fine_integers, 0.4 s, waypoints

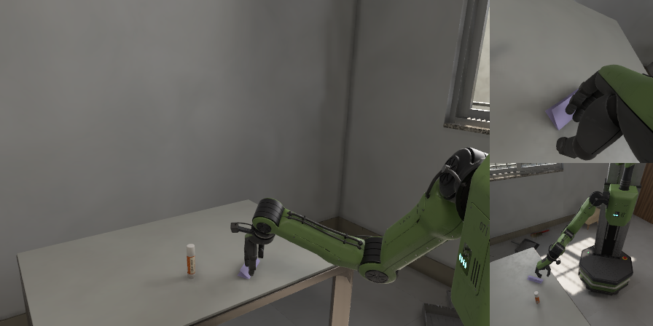R 515 -430 515, 6 7 -100, 29 -96 -5, 32, tips 15 25 124, 21 74 126, 6 70 125, -10 40 66. Camera 351 538 1101, 18 -94 -27, -98 -19 1
51480,-42973,51529,-30509,-4424,-1081,3217,1487,2460,12441,2085,7396,12583,635,6958,12544,-996,4041,6596

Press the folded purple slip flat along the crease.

51607,-43449,51618,-30493,-8843,261,3173,1496,2435,12454,2082,7421,12582,625,6972,12545,-996,4026,6523
